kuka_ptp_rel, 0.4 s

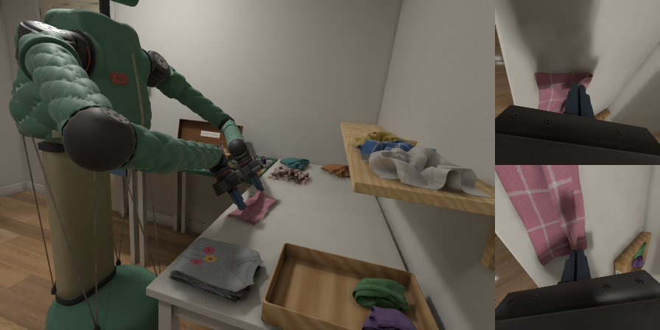R joints 69 30 -105 118 -157 88 12, 660 -14 830, 63 -9 -77, 78 -2 63, 2. L joints 36 56 -67 124 -160 61 163, 668 203 828, 63 -17 -76, 77 6 63, 2. Torso joints 752. Base. Camera 931 -849 1213, -29 92 -25, 94 32 8

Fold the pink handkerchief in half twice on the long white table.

R: PTP_REL {A1 -1.55, A2 -0.68, A3 -1.64, A4 0.72, A5 -3.86, A6 1.67, A7 2.12}
R: GRIP(0.0)
L: PTP_REL {A1 -5.93, A2 0.28, A3 3.73, A4 0.89, A5 -3.64, A6 -2.01, A7 0.15}
L: GRIP(0.0)
SET_torso({t1 -1.0})
